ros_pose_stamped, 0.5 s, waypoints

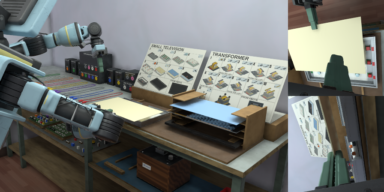R 572 -129 866, 100 -1 0, 0 0 -100, 1. L 633 9 1047, -8 -32 -94, 40 86 -33, 0. Base. Camera -333 -1208 1353, 70 66 -28, 69 -72 3
right_pose: {position: {x: 0.5725, y: -0.1295, z: 0.8663}, orientation: {x: -0.498, y: 0.502, z: -0.502, w: 0.498}}
right_gripper: {position: 0.0012}
left_pose: {position: {x: 0.6332, y: 0.0093, z: 1.0467}, orientation: {x: -0.208, y: -0.963, z: 0.169, w: 0.005}}
left_gripper: {position: 0.0000}
base: {forward: 0.0000, left: 0.0000, turn_left: 0.000}

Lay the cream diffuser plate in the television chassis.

right_pose: {position: {x: 0.6515, y: -0.1035, z: 0.8530}, orientation: {x: -0.498, y: 0.499, z: -0.502, w: 0.501}}
right_gripper: {position: 0.0000}
left_pose: {position: {x: 0.6331, y: 0.0092, z: 1.0468}, orientation: {x: -0.208, y: -0.963, z: 0.169, w: 0.005}}
left_gripper: {position: 0.0003}
